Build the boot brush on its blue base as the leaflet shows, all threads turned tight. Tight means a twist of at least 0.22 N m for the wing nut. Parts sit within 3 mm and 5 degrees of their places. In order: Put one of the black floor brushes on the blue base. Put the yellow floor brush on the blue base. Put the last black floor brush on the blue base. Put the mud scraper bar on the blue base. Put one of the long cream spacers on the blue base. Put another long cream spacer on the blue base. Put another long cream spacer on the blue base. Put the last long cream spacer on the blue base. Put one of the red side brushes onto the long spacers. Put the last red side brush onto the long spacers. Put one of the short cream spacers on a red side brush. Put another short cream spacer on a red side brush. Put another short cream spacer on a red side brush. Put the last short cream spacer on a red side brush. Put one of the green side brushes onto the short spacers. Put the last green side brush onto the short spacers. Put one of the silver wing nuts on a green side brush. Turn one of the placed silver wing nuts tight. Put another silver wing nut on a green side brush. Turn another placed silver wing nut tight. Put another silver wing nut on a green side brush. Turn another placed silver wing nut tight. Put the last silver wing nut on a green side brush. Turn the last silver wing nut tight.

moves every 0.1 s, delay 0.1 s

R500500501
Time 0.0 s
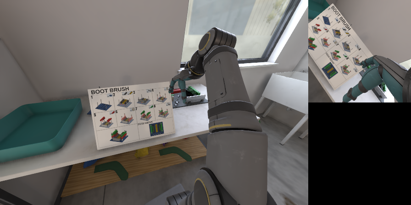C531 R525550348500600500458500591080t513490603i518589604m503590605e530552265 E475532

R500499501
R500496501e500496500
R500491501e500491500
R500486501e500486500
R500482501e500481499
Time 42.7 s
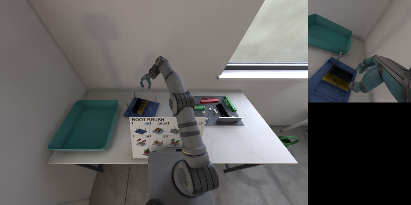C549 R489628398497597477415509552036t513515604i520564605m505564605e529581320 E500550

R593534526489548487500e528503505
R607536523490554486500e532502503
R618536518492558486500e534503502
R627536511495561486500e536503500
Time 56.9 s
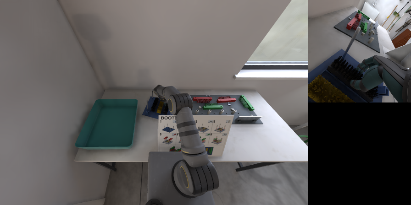C549 R530675390491598519594515468025t514521604i521558605m505559605e529585322 E500550

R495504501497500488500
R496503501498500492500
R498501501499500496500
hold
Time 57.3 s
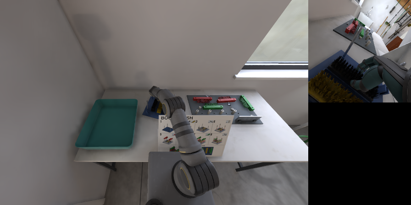C549 R529676391504599516595501468025t514521604i521558605m505559605e523592324 E500550

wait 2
R500501500t501507499i499497500m500497499
Rt500499500i500499500m500499500
Ri500501500m500501500
Rt500499500i500501500m500502500
Rt500498500i500502500m500502500
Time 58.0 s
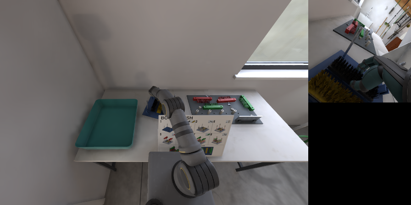C549 R529677391505599516595501468028t514519604i521560605m506560605e523593324 E500550

Rt500497500i500503500m500503500
Rm500502500
Rt500498500
Rt499498500
hold
Rm500501500
hold
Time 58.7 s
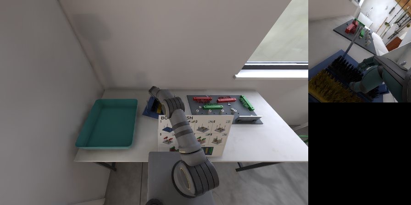C549 R529677391504599516595501468036t513515604i521563605m506564605e523593324 E500550

Ri499501500
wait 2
R501488500
R501479500
R501481499
R501491499
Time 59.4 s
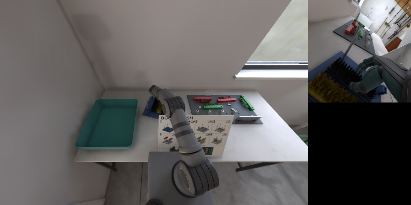C549 R529673391504599516595501468036t513515604i520564605m506564605e523591323 E500550

hold
hold
R511488498499495500500t500503500i500497500m500497500
R524477496497490500500t500505500i500495500m500495500
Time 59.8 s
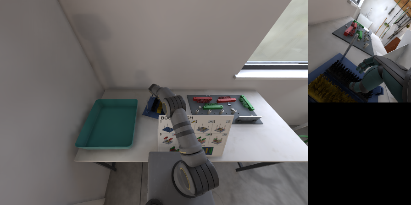C549 R529671391504599516595501468036t513515604i520564605m506564605e523590323 E500550

R541474491495483501500t500505500i500495500
R554478488494478501500t500504500i500495500m500495500
R562481487493475501500t500504500i500495500m500495500
R566481486493473500500t500504500
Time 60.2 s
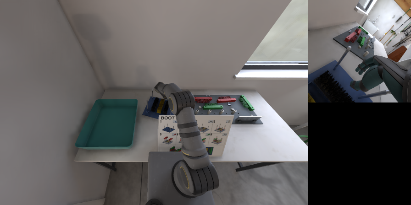C549 R542663388501599511599501487026t513520604i520558605m506559605e530577318 E500550

R566482486492473499500t500504499m500498499e533469476
R566482485492472498500t501513496i500493498m499494498
R566482486492472498500t500501500i500499500m500499500
R566482486493472497500t500506499i500496499m500497499
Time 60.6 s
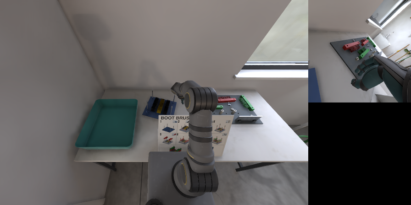C549 R566657383499600502598500522014t513526603i520553605m505554604e541565309 E500550

R566482486493472497500t499495502i500503501m500503501
R565482485493472496500
R565482485494472495500
R565482485495472495500
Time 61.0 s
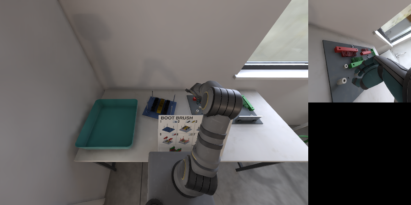C549 R590650377504600493584501555014t513526604i520553605m505554605e551559301 E500550

R565482485495472494500
R565482486495472494500
R565483485495472493500
R565484485496472493500e551513470
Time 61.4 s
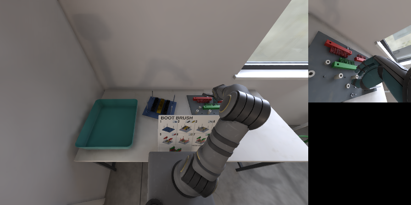C549 R614643371514598489559500581017t512525605i520554605m505555605e563558293 E500550

R564486484497473493500
R562489484498474493500
R554498486499477494500
R545510488500480495500
